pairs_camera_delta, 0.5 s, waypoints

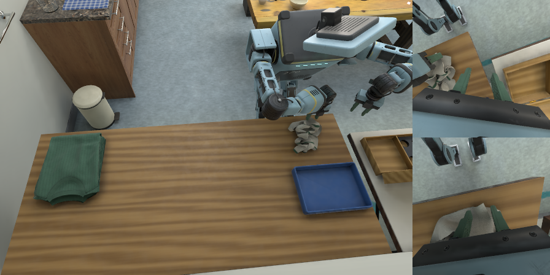R 609 -116 1373, 5 48 87, 99 -13 1, 42. L 784 -136 1234, -1 49 87, 88 42 -23, 45. Base. Camera 1172, 1 -49 -87

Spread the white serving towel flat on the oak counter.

R: position x=+0 y=+10 z=+19 | L: position x=+0 y=+0 z=+0 | base forward=+0 left=+0 turn_left=+0.0
